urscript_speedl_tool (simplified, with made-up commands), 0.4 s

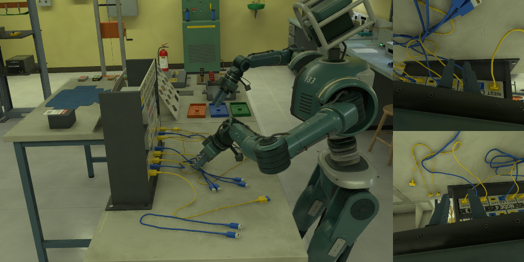R 71 559 1756, -56 82 -14, 25 1 -97, 35. L -9 655 1340, -56 76 32, -50 -1 -86, 17. Base. Camera 1615, -1 37 93, 100 3 0

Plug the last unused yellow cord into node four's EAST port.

right: speedl(in_tool([0.000, 0.000, 0.000, 0.00, 0.00, 0.00]), a=5)
right: rq_move(174)
left: speedl(in_tool([0.170, -0.021, -0.040, 0.58, 0.13, 0.74]), a=5)
left: rq_move(216)
set_base([0.000, 0.000, 0.000])
